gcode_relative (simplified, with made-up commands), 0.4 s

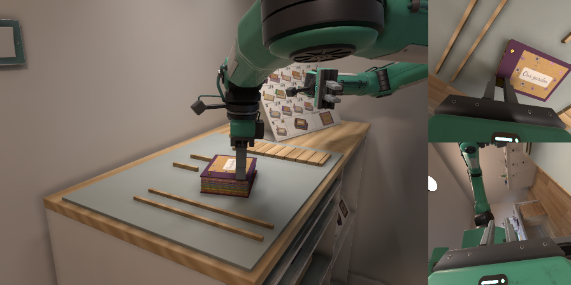R 375 60 204, -58 81 0, 0 0 -100, 22. L 465 364 64, 0 0 -100, 57 -82 0, 18. Base. Camera 94 936 335, 59 -76 -29, -79 -61 0

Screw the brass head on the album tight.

T2 G91 G1 X0.1 Y0.3 Z0.0 A0.0 B0.2 C-47.6 S10.2
